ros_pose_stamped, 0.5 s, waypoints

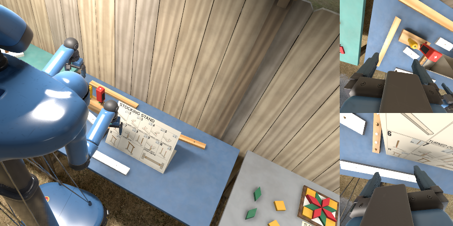R 371 -243 169, 0 0 -100, 23 -97 0, 94. L 605 85 297, 0 0 -100, 0 -100 0, 94. Base. Camera -498 -625 1544, 63 5 -77, 26 -95 15
right_pose: {position: {x: 0.3713, y: -0.2431, z: 0.1690}, orientation: {x: 0.993, y: 0.115, z: -0.001, w: 0.001}}
right_gripper: {position: 0.0940}
left_pose: {position: {x: 0.6053, y: 0.0845, z: 0.2966}, orientation: {x: -1.000, y: 0.000, z: 0.000, w: 0.000}}
left_gripper: {position: 0.0940}
base: {forward: 0.0000, left: 0.0000, turn_left: 0.000}

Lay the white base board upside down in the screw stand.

right_pose: {position: {x: 0.3281, y: -0.2200, z: 0.1167}, orientation: {x: 0.924, y: 0.383, z: 0.000, w: -0.003}}
right_gripper: {position: 0.0770}
left_pose: {position: {x: 0.6050, y: 0.0843, z: 0.2969}, orientation: {x: -1.000, y: 0.000, z: 0.000, w: 0.000}}
base: {forward: 0.0001, left: 0.0001, turn_left: 0.000}
